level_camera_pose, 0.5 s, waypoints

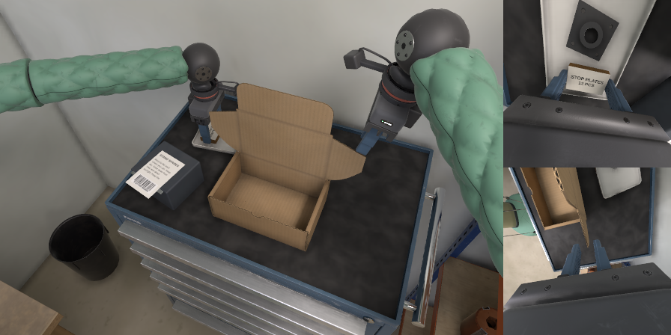R 183 481 438, -19 98 9, 41 0 91, 25. L -139 683 684, 0 100 0, -31 0 -95, 69. Base. Camera 705, -4 78 62, 100 5 0
R546620360481598509541500591025 L465671421500600500469500405069 B500500500

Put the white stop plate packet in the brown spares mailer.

R546620359 L457648397500600500466500406066
